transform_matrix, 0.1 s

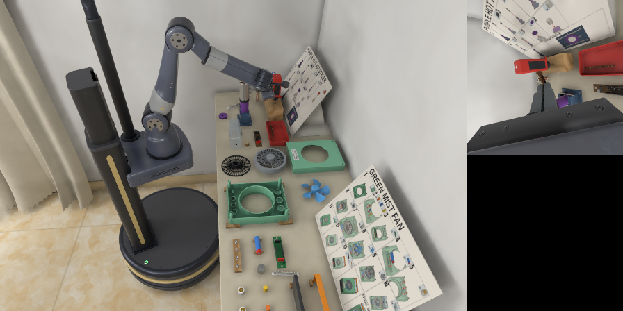R 561 -46 987, 50 57 -65, -12 -71 -70, 2. Base. Camera -98 -1128 1764, 29 67 -68, 90 -43 -3
matrix: 0.859 -0.115 0.499 0.561 -0.424 -0.705 0.568 -0.046 0.286 -0.700 -0.655 0.987; gripper: 0.002
base: 0.000 0.000 0.000

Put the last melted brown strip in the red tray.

matrix: 0.771 -0.425 0.474 0.571 -0.634 -0.580 0.512 -0.059 0.058 -0.695 -0.716 0.966; gripper: 0.000
